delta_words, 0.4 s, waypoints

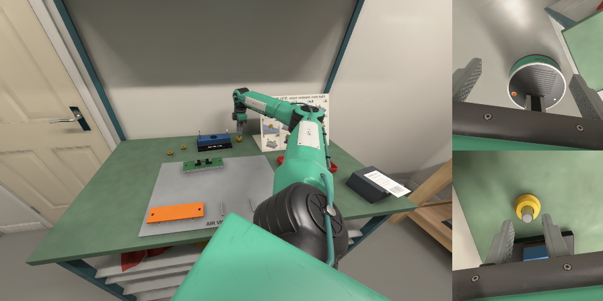R 81 437 806, 0 100 -1, 21 -1 -98, 35. L -634 183 59, 0 100 0, 53 0 85, 110. Base. Head -58 36. Camera 509, 0 59 81, 100 0 0

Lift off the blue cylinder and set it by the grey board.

R left 59 up 53 near 16 tipaway 0 open 22 L right 0 tipaway 0 B500500500
